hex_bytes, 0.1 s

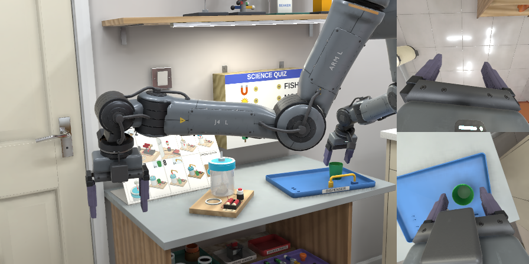R 517 492 1800, -8 91 40, 98 -1 22, 78. L -179 342 947, -6 99 15, 96 1 28, 94. Base. Camera 570, -1 20 98, 100 4 0

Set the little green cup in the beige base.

7EC7FF8598008008002C9800800800800800800000800800800
